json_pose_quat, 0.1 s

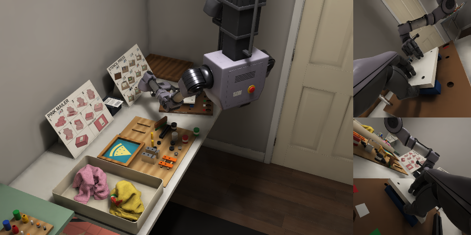R 490 -61 70, 4 46 -89, 7 88 46, 33, tips 16 19 125, 22 67 125, 5 68 124, -12 43 56, -28 40 51. L 551 75 68, -3 -47 -88, 8 88 -47, 32, tips 13 -20 124, 22 -67 124, 5 -68 124, -12 -43 55, -28 -40 51. Base. Camera -1348 1088 1450, 71 -39 -59, -48 -88 1
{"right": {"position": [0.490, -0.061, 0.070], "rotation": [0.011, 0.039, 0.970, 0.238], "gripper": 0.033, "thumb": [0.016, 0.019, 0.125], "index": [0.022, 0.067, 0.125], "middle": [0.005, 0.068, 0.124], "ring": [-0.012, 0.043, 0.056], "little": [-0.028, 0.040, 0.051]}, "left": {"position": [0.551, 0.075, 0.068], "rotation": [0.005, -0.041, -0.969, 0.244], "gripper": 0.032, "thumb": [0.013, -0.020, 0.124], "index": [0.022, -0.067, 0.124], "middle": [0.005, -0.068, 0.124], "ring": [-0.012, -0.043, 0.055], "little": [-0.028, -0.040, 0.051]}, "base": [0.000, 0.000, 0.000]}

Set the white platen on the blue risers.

{"right": {"position": [0.491, -0.058, 0.064], "rotation": [0.011, 0.039, 0.970, 0.239], "gripper": 0.019, "thumb": [0.016, 0.034, 0.122], "index": [0.023, 0.067, 0.124], "middle": [0.005, 0.066, 0.124], "little": [-0.027, 0.039, 0.051]}, "left": {"position": [0.550, 0.072, 0.063], "rotation": [0.005, -0.041, -0.969, 0.245], "gripper": 0.018, "thumb": [0.016, -0.035, 0.122], "index": [0.023, -0.066, 0.124], "middle": [0.005, -0.066, 0.124], "ring": [-0.012, -0.042, 0.056], "little": [-0.027, -0.039, 0.052]}}
